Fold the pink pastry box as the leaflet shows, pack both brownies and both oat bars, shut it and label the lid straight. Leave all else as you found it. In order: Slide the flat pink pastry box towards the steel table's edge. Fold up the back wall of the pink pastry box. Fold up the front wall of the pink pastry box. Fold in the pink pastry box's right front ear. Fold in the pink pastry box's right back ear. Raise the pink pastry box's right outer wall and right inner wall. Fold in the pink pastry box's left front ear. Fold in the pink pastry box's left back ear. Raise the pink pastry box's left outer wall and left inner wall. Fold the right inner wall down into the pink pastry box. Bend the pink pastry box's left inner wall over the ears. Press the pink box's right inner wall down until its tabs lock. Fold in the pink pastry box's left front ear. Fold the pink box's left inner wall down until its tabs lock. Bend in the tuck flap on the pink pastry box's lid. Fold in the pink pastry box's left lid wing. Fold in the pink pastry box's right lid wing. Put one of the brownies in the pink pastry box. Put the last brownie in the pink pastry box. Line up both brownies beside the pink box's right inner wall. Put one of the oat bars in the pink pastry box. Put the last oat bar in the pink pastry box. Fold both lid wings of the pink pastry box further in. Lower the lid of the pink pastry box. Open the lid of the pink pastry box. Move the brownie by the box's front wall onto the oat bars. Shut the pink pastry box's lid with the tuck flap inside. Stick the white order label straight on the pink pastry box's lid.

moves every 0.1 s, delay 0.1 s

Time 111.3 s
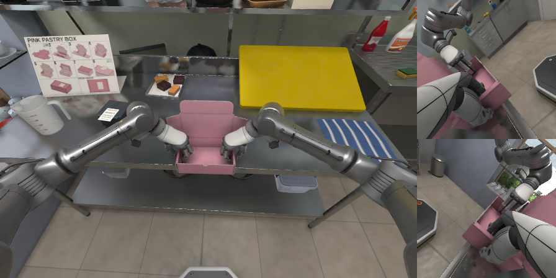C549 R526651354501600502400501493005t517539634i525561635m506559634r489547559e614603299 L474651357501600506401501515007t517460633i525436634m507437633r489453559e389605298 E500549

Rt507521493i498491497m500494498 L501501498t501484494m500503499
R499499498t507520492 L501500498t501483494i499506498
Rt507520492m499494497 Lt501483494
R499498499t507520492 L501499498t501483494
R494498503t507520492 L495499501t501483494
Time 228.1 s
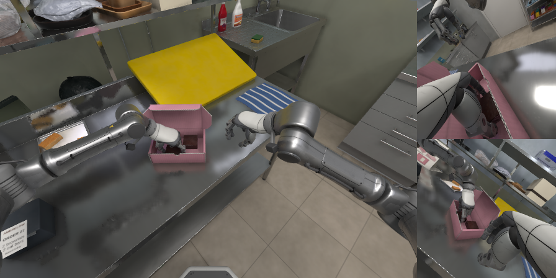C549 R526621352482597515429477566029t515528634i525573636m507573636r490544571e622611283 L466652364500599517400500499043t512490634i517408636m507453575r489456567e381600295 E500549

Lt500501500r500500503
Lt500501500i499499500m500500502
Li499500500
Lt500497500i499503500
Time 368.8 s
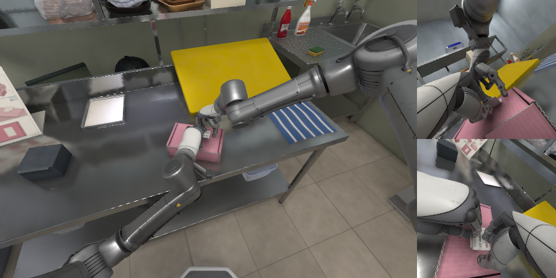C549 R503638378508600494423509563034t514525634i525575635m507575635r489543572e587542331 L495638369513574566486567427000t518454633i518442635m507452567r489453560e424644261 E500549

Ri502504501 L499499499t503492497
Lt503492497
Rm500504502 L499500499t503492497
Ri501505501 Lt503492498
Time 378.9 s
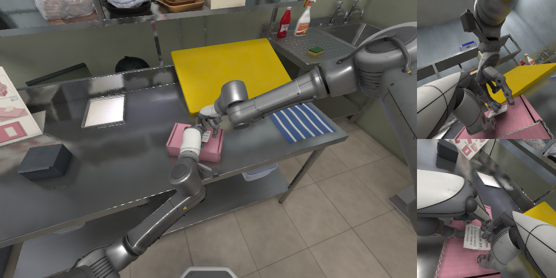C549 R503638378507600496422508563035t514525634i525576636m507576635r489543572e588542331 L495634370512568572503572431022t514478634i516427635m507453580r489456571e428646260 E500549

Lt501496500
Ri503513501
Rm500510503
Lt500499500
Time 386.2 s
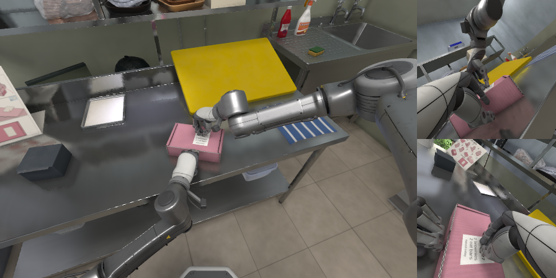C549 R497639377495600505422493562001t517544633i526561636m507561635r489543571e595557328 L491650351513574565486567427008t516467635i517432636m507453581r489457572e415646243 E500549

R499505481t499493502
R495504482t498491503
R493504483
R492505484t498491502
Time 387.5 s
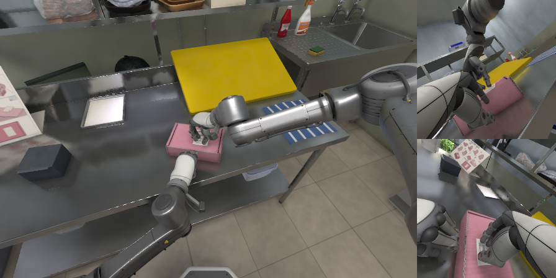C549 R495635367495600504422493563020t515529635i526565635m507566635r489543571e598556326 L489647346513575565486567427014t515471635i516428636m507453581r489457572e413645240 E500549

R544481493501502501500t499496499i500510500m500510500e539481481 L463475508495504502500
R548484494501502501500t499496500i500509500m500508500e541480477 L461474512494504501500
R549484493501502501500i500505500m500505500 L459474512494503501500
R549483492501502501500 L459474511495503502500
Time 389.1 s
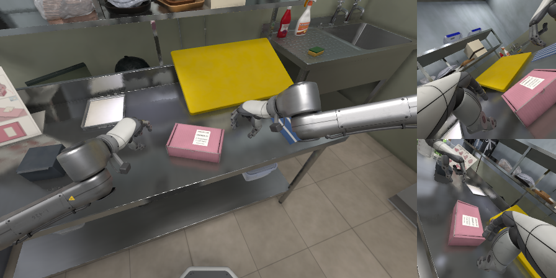C549 R533619362491599508427488567044t514520634i526581635m507581635r489543571e631541303 L448621356516587547472550418027t514479635i516419636m507453581r489457572e366608257 E500549

hold
hold
hold
hold
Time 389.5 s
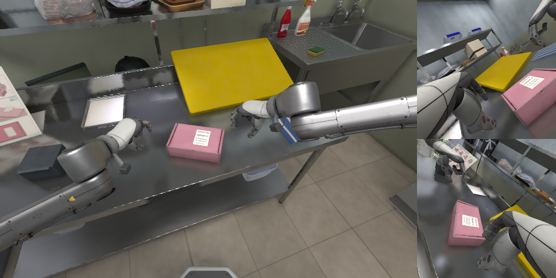C549 R533619362491599508427488567044t514520634i526581635m507581635r489543571e631541303 L448622356516587547472550418027t514479635i516419636m507453581r489457572e366608257 E500549

hold
hold
hold
hold
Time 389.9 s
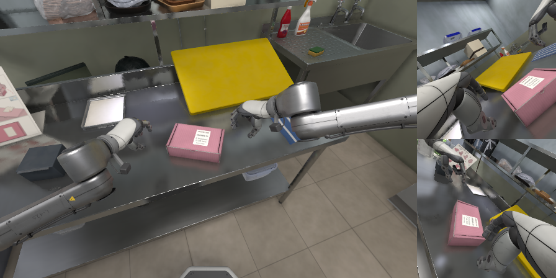C549 R533619362491599508427488567044t514520634i526581635m507581635r489543571e631541303 L448622356516587547472550418027t514479635i516419636m507453581r489457572e366608257 E500549

hold
hold
hold
hold
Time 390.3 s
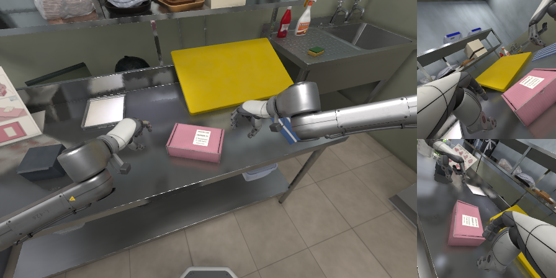C549 R533619362491599508427488567044t514520634i526581635m507581635r489543571e631541303 L448622356516587547472550418027t514479635i516419636m507453581r489457572e366608257 E500549

done
